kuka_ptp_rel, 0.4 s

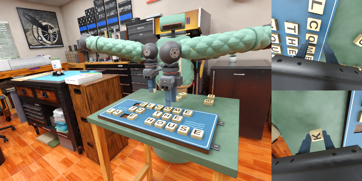R joints 116 45 -111 123 -77 78 1, 631 -141 58, 0 0 -100, 96 -30 0, 35. L joints 101 22 -97 90 99 -87 -48, 815 -40 55, 0 0 -100, -91 43 0, 46. Torso joints 508. Base. Camera 1390 -45 297, -92 -24 -30, -22 97 -10

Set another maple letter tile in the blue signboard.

R: PTP_REL {A1 -0.51, A2 1.77, A3 -1.46, A4 -9.28, A5 0.20, A6 1.50, A7 -9.29}
R: GRIP(24.0)
L: PTP_REL {A1 0.58, A2 6.98, A3 0.26, A4 11.42, A5 -0.69, A6 0.16, A7 -5.18}
